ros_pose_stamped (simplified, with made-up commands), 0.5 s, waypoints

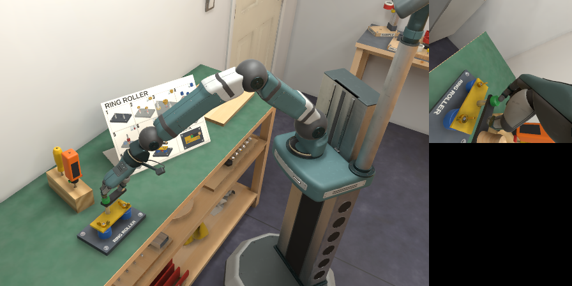R 753 -70 150, 13 -32 -94, 95 32 2, 25, tips 15 19 124, 14 74 125, 6 44 74. Base. Camera 916 920 1133, -37 -70 -62, -91 42 7
pose: {position: {x: 0.7526, y: -0.0696, z: 0.1495}, orientation: {x: 0.575, y: 0.799, z: -0.094, w: 0.149}}
gripper: {position: 0.0245}
thumb: {thumb_x: 0.0150, thumb_y: 0.0192, thumb_z: 0.1244}
index: {index_x: 0.0141, index_y: 0.0739, index_z: 0.1247}
middle: {middle_x: 0.0062, middle_y: 0.0436, middle_z: 0.0741}
base: {forward: 0.0000, left: 0.0000, turn_left: 0.000}

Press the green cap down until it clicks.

pose: {position: {x: 0.7519, y: -0.0718, z: 0.1355}, orientation: {x: 0.573, y: 0.801, z: -0.102, w: 0.141}}
thumb: {thumb_x: 0.0158, thumb_y: 0.0189, thumb_z: 0.1244}
index: {index_x: 0.0153, index_y: 0.0744, index_z: 0.1253}
middle: {middle_x: 0.0061, middle_y: 0.0435, middle_z: 0.0735}
